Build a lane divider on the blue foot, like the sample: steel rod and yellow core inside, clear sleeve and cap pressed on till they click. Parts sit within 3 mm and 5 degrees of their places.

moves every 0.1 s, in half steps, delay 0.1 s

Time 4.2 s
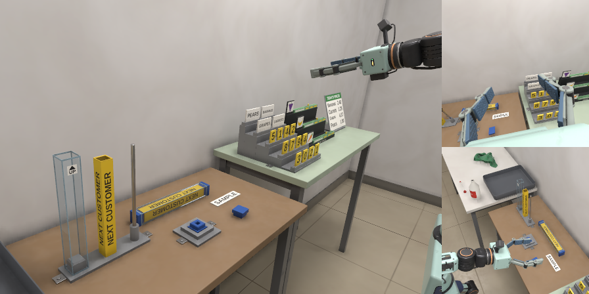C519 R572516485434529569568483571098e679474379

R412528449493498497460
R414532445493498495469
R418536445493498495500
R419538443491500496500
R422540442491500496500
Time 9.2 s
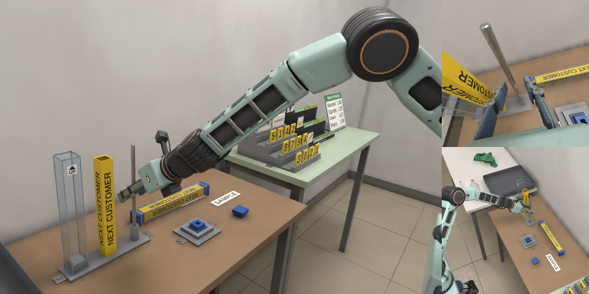C519 R449596431440562550564500577045e555498372

hold
R500500500500500500463
hold
hold
hold
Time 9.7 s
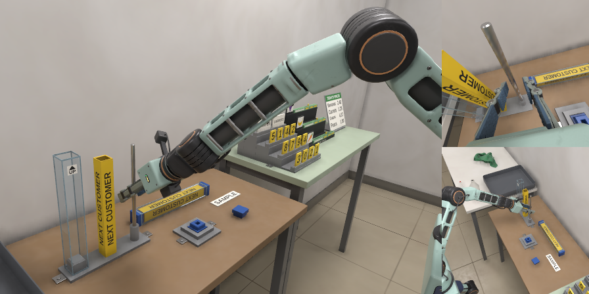C519 R449596431440562550564500577029e556498372

hold
hold
R500496500
R500476500500500500497
R500450500
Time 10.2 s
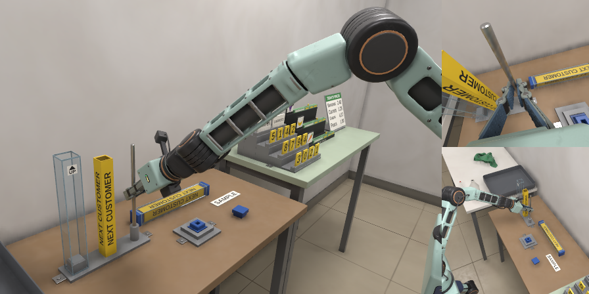C519 R449596431440562550564500577009e556496373

R502432501
R506428502
R530434512
R559448520
R579472528
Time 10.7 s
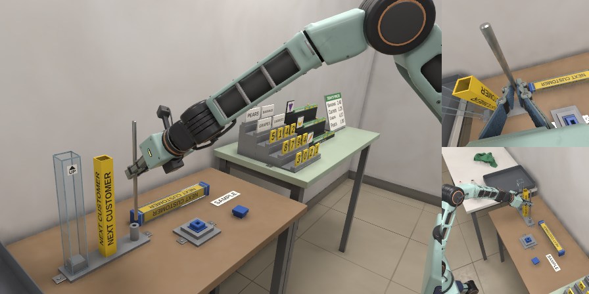C519 R454579433440562550564500577009e567484378

R588498532
R596512535e543466499
R598512536e550462537
R595516537
R588526534
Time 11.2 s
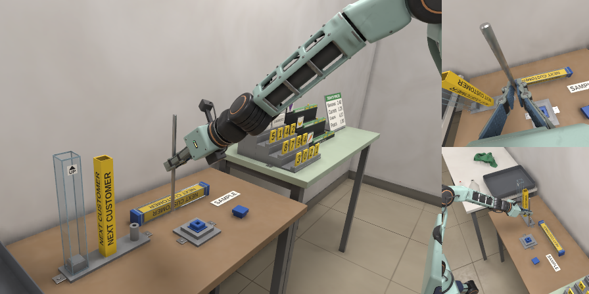C519 R478578442440562550564500577009e580474383

R566534523
R536540512
R514534503
R504518501
R502502501
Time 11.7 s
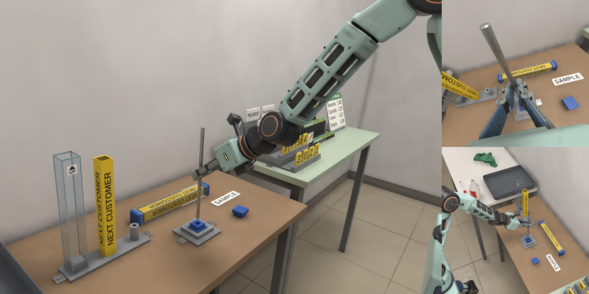C519 R490587446440562550564500577009e582474391

hold
hold
R499506502
R499516502
R502522501e491510522
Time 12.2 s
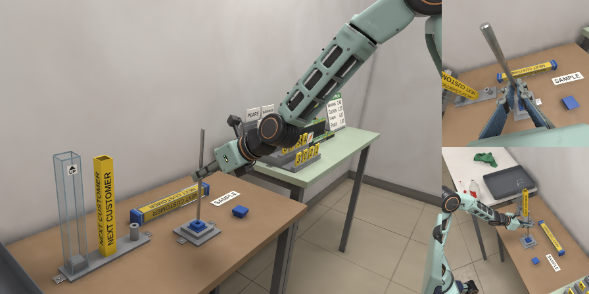C519 R490588446440562550564500577009e581474391

R501524498
R502524501
R500524500e491512522
R500512500e497508518
Re501502509
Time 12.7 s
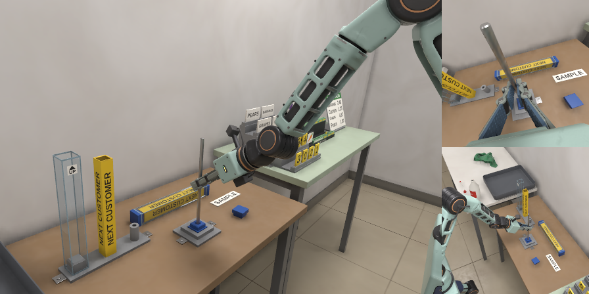C519 R490595446440562550564500577009e578477397

hold
hold
R501500503499500502540
R500500500499500502540
R500500500500500500540
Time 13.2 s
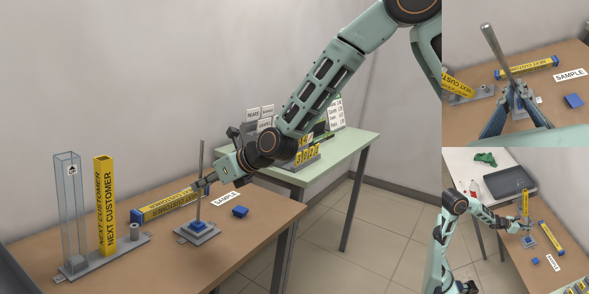C519 R491595446439562550564500577012e578477398

R499500497500498500536
R500500500
hold
R503500497
R516500487
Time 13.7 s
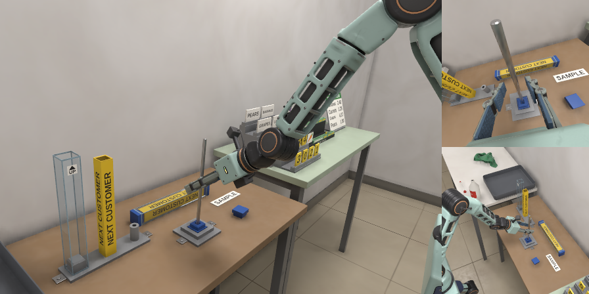C519 R490595446439562550563501577053e579477398

R530500473
R533502453e509486471
R519502439e502490462
R477506438501502498500e482506463
R435510445e462522466
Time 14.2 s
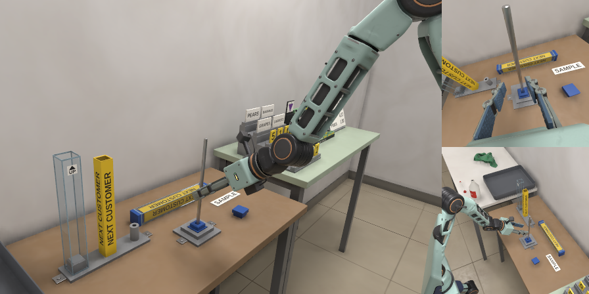C519 R496595435439562550563501577053e579476391

R415512448e453530467
R414508450e452532469
R412508449e454536469
R412510449e456540470
R412508449501498503500e458542471
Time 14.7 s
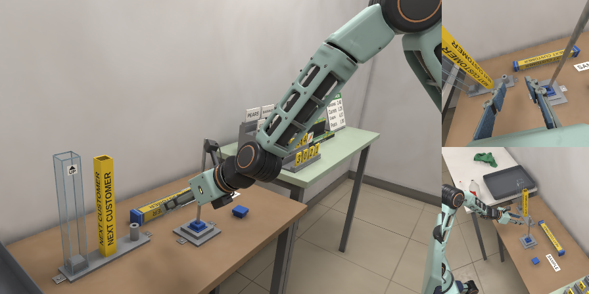C519 R473598421440562550564500577053e566485383

R414506452
R419508454
R427508457
R442504467
R461502479
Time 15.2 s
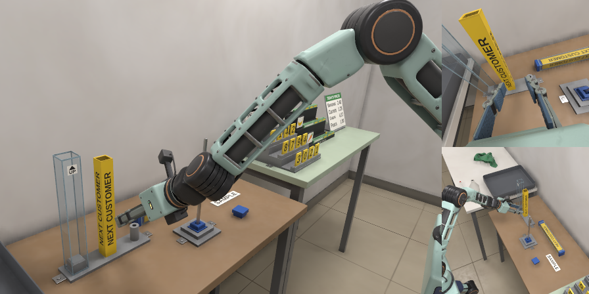C519 R451600408440562550564500577053e556497377

R482500491
hold
hold
R500500500
R497500501
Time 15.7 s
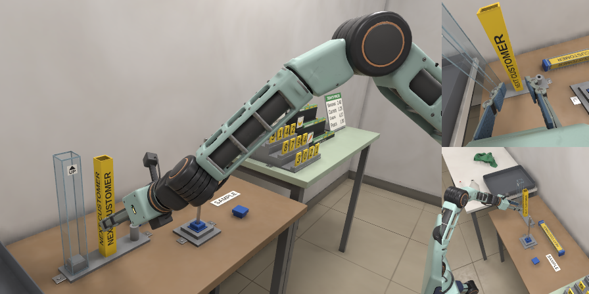C519 R448600407439561550564500577053e555498377

R485500511
R471500525
R462500532
R459500534
R462500531500500500500
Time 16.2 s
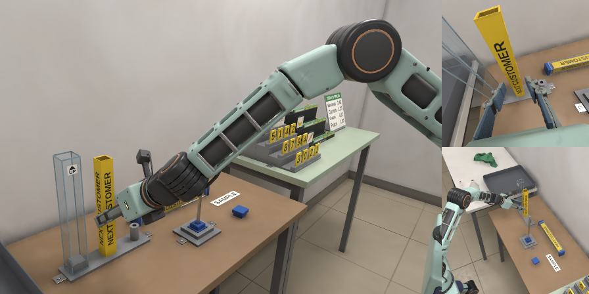C519 R441600412439561550564500577053e552503381

R471500525
R484498513
R495498502
hold
hold
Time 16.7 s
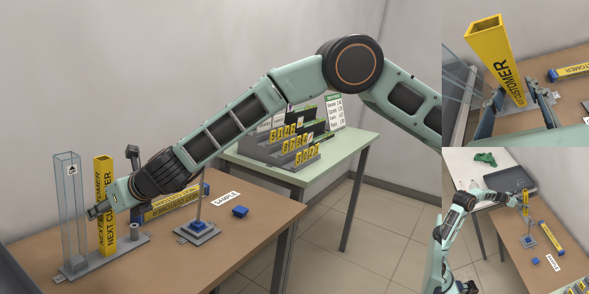C519 R436600416439562550564500577053e550506383

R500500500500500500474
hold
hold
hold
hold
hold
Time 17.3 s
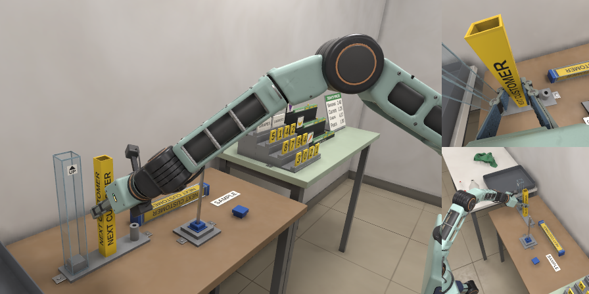C519 R436600416439562550564500577030e550506383

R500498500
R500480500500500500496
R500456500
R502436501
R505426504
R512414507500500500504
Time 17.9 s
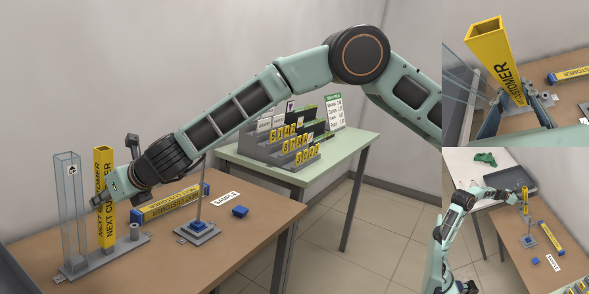C519 R436590416439561550564500577031e554500385

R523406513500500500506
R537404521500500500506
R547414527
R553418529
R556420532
